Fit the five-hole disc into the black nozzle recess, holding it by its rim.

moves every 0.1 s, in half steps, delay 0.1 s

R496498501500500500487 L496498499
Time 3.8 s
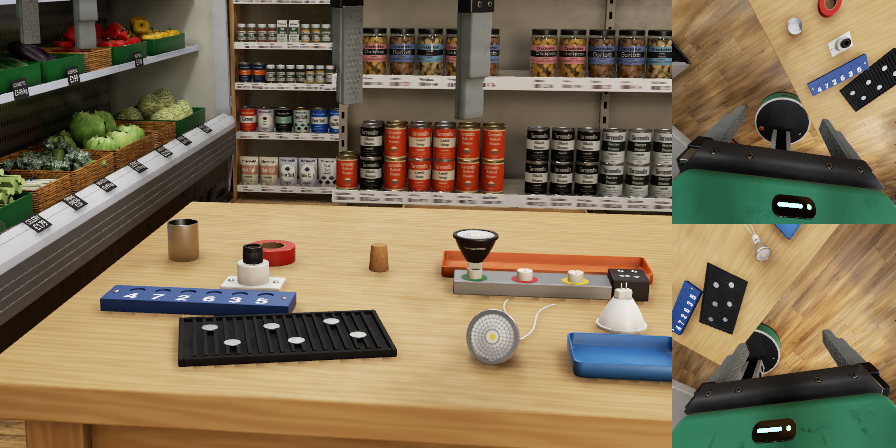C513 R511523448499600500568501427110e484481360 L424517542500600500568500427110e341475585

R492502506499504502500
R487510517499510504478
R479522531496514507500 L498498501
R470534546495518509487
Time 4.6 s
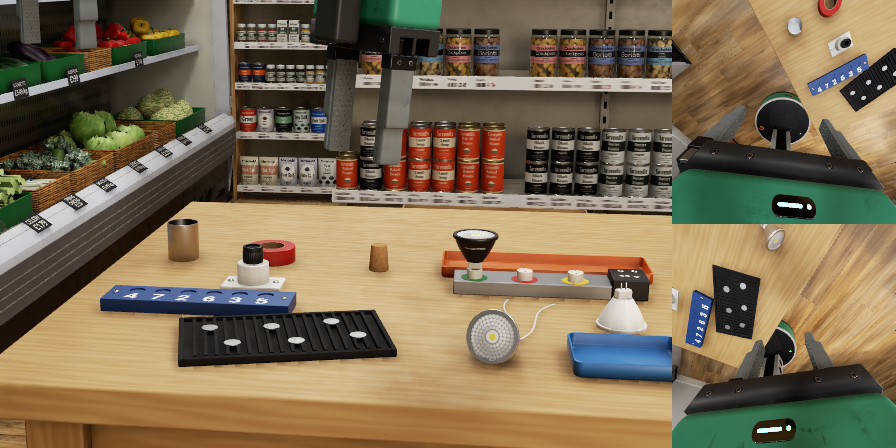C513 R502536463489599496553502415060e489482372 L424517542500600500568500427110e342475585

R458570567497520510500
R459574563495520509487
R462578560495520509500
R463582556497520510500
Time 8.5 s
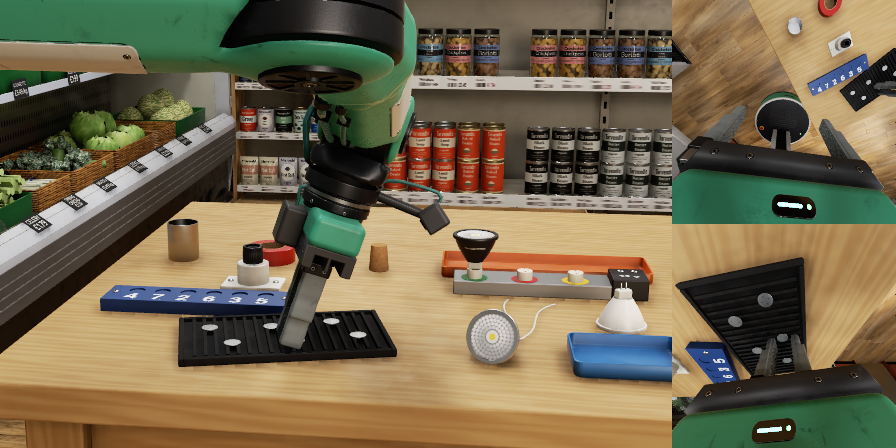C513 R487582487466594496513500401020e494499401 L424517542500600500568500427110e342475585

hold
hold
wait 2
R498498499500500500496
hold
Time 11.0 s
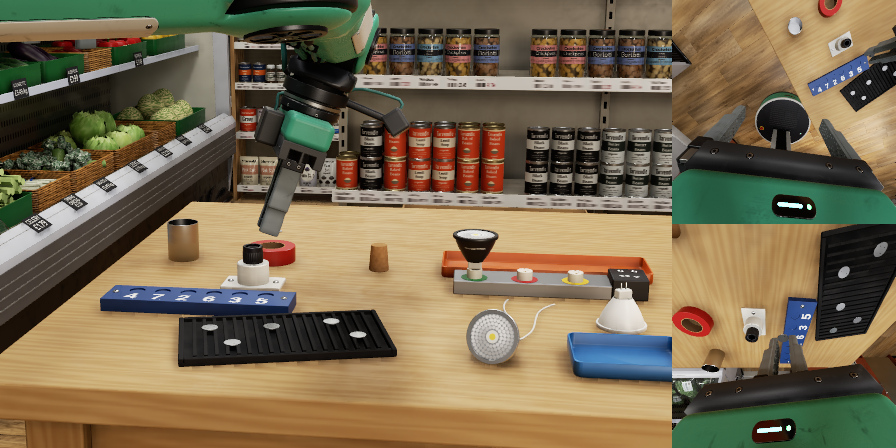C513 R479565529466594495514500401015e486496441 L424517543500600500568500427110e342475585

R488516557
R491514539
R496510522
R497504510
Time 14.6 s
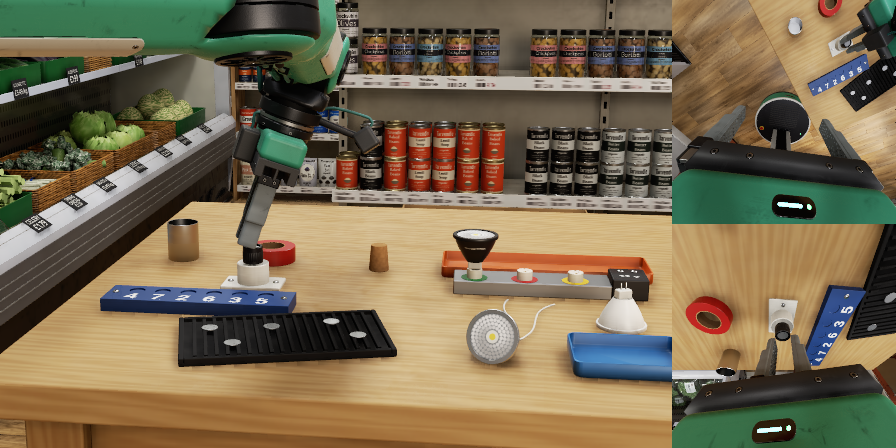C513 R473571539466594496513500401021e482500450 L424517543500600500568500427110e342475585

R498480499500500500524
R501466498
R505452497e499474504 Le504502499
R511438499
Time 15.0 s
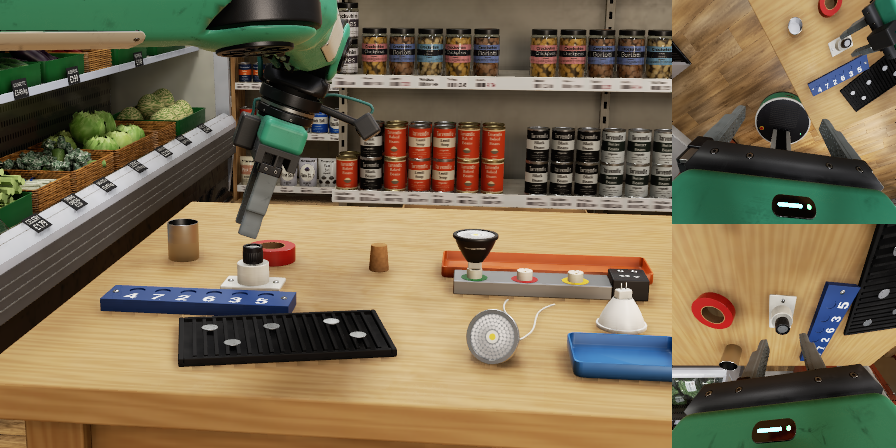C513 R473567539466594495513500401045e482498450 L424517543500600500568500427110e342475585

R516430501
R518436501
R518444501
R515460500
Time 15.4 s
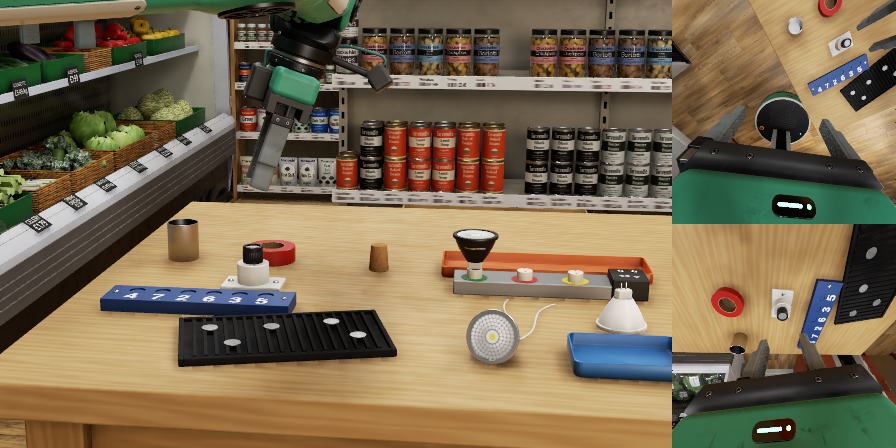C513 R477552539466594496513500401045e481490450 L424517543500600500568500427110e342475585

R511474499
R504486499
hold
hold
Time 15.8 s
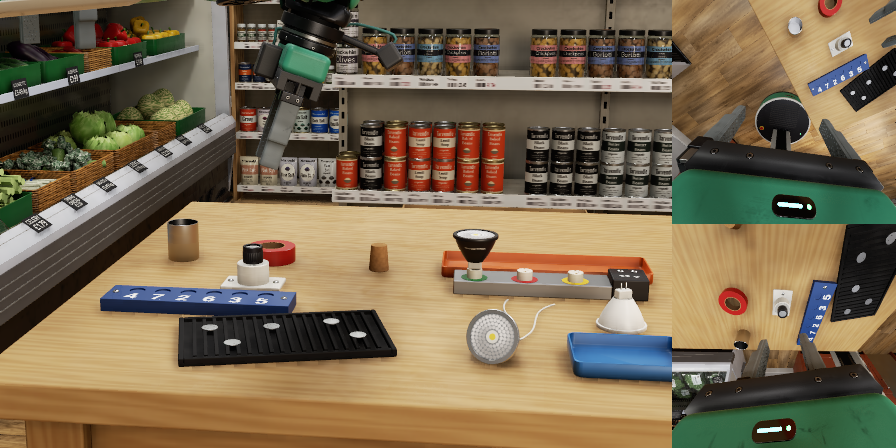C513 R479549540466594495513500401045e481489450 L424517543500600500568500427110e342475585

hold
hold
hold
hold
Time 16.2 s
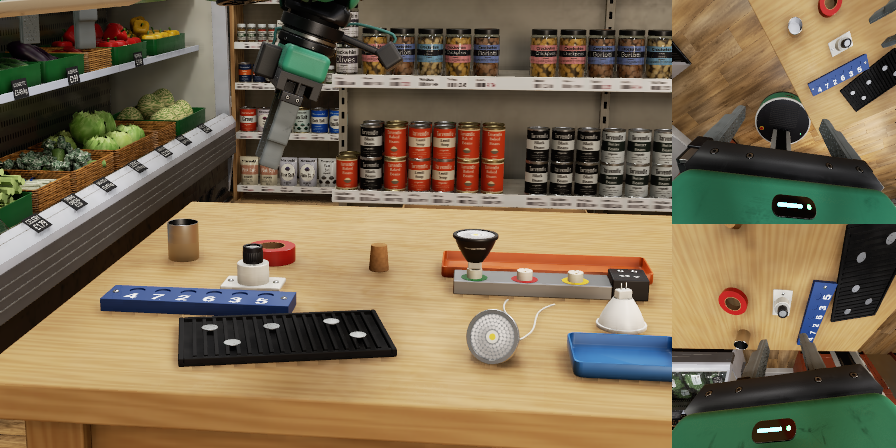C513 R479549540466594495513500401045e481489450 L424517543500600500568500427110e342475585

hold
hold
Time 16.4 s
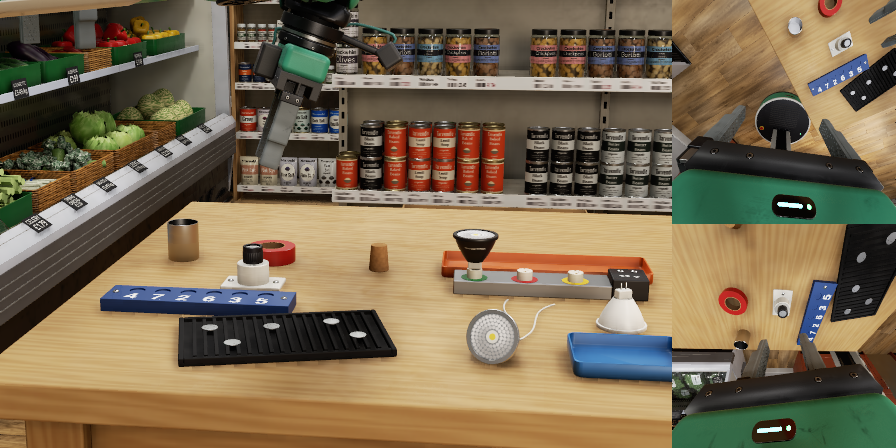C513 R479549540466594495513500401045e481489450 L424517543500600500568500427110e342475585

hold
hold
hold
hold
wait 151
done
